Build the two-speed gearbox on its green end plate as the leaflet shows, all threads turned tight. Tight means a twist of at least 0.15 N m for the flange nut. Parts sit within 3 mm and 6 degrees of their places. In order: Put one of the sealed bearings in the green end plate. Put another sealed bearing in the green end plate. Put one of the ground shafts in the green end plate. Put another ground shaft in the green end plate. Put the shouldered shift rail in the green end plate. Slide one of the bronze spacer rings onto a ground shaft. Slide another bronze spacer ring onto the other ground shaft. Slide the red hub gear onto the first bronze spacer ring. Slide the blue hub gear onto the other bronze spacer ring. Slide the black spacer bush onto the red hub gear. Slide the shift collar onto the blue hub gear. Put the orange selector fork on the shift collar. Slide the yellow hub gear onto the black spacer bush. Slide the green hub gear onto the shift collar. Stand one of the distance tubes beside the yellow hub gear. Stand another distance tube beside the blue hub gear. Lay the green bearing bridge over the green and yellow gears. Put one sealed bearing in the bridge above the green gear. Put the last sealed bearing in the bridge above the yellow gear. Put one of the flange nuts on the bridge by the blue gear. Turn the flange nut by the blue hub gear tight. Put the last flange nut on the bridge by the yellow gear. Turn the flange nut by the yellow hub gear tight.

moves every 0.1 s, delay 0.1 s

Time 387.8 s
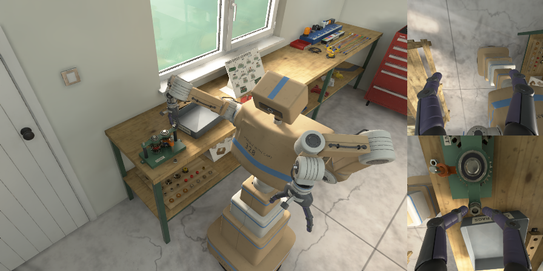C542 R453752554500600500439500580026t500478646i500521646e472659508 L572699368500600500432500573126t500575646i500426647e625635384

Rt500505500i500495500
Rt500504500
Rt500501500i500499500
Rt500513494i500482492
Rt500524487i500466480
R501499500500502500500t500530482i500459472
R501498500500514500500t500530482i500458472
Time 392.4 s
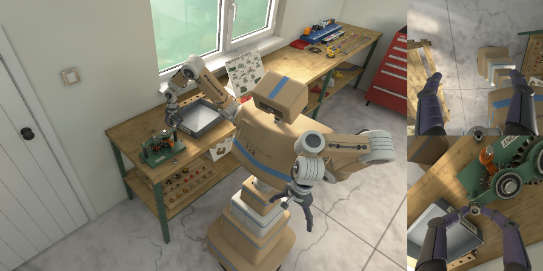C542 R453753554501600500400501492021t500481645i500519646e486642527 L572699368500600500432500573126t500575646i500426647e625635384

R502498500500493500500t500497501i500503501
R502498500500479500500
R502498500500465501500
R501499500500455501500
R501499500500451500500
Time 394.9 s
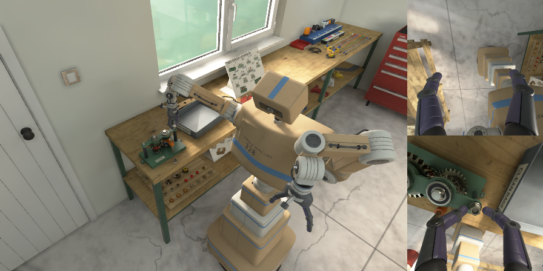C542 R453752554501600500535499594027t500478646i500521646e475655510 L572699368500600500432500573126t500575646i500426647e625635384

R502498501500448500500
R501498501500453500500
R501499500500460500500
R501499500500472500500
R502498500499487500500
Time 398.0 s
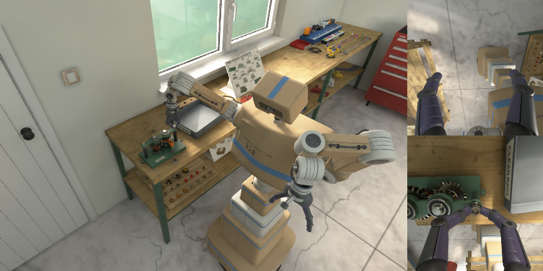C542 R453753554500600500583500555012t500486645i500515646e476653511 L572699368500600500432500573126t500575646i500426647e625635384

R502498500500552501500
R502498500500552501500
R502498500500552500500
R502498499500551500500
R502498499500552501500e506492507
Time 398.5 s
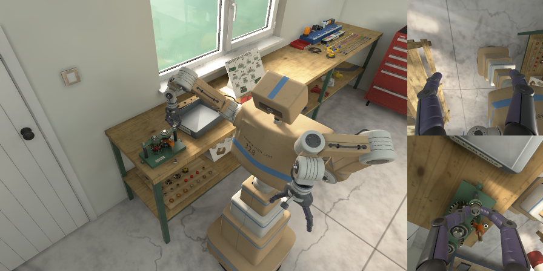C542 R453753554501600500592499462012t500486645i500515646e478650514 L572699368500600500432500573126t500575646i500426647e625635384

R502498499500552501500
R502498499500552500500
R502498499500552500500
R502498499501551501500
R502498499501551500500e506494507
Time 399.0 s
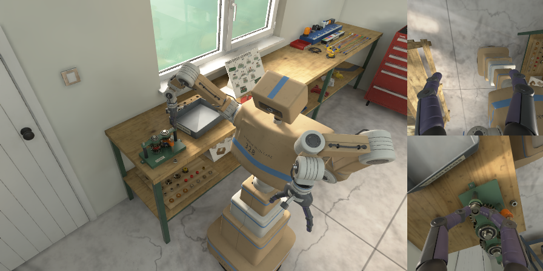C542 R453753554501600500520499402012t500486645i500515646e481647518 L572699368500600500432500573126t500575646i500426647e625635384

R502498499500552500500
R502498499500551500500
R502498499501551500500
R502498499501552500500
R502498499500552500500
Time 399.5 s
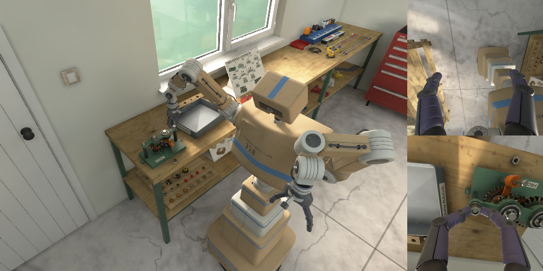C542 R453753554500600500430500429012t500486645i500515646e484644522 L572699368500600500432500573126t500575646i500426647e625635384

R502498499500547500500e505496509
R501498499500541500500
R501498499500528500500
R501498499500513500500
hold
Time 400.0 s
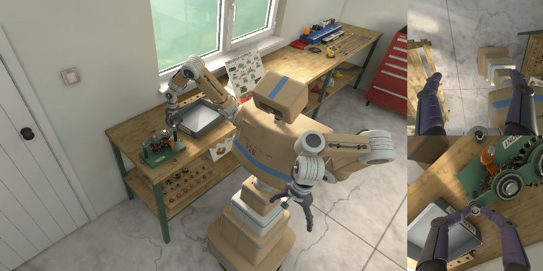C542 R453753554500600500400500492012t500486645i500515646e486642527 L572699368500600500432500573126t500575646i500426647e625635384

hold
Rt500524488i500464479
Rt500509497i500486495
Rt500499500i500501500
Rt500497500i500503500
Rt500496500i500505500
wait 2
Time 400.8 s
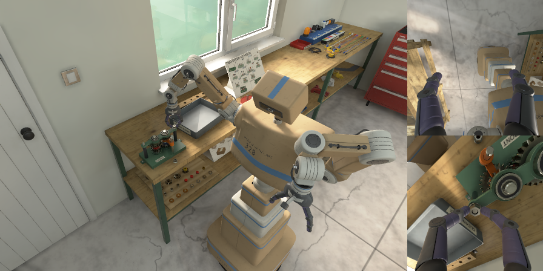C542 R453753554500600500400500492020t500482646i500518646e486642527 L572699368500600500432500573126t500575646i500426647e625635384

Rt500498500i500502500
R502498501500498500500t500498500
R502498500500486500500t500497500
R501498500500471500500i500501500
R501499500500459500500
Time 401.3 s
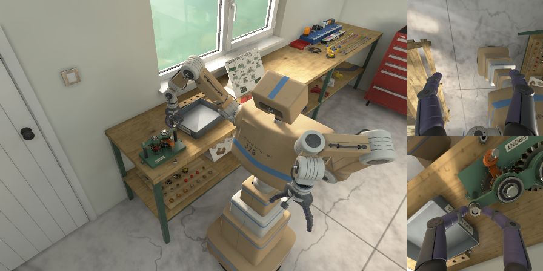C542 R453753554500600500403500477026t500478646i500521646e486642526 L572699368500600500432500573126t500575646i500426647e625635384

R502499500500452500500
R502498500500448500500e496504492
R502498500500448500500
R501498500500447500500
R501498500500447500500
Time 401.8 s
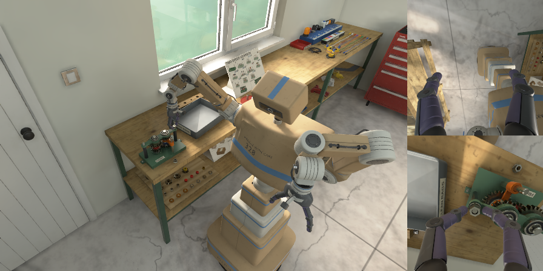C542 R453753554500600500460500408027t500478646i500522646e483644522 L572699368500600500432500573126t500575646i500426647e625635384

R501499500500448500500e495504493
R502499500500447500500
R502498500500447500500
R501498500500447500500
R501498500499447500500
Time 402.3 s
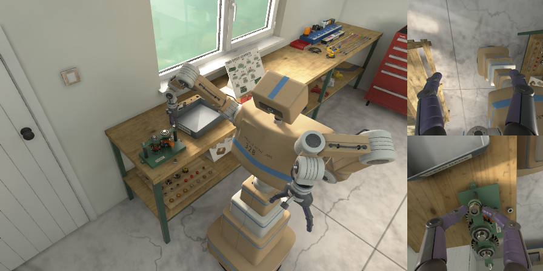C542 R453753554501600500555500416027t500478646i500522646e480647517 L572699368500600500432500573126t500575646i500426647e625635384

R501498501500448500500e496505495
R502499501500447500500
R502499500500447500500
R501498500500448500500
R501498499499447500500
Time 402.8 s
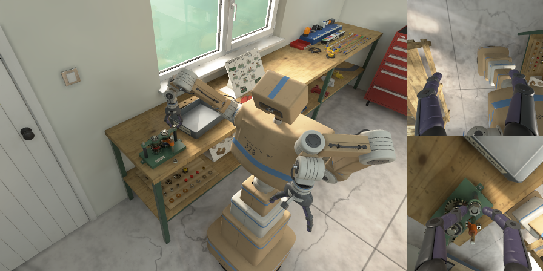C542 R453753554501600500600499500027t500478646i500522646e478651513 L572699368500600500432500573126t500575646i500426647e625635384

R501498500499447500500e496506496
R502499500500448500500
R502499500500448501500
R502499500499448500500
R501498500500448500500e497506497
